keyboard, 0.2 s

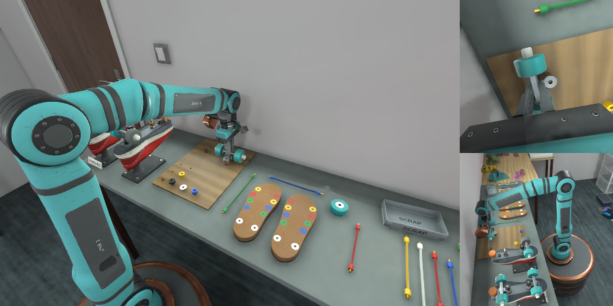R -29 552 780, 0 100 0, -51 0 -86, 13. Camera 1413, -3 59 81, 100 5 0

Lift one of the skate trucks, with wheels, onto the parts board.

> f1 x13
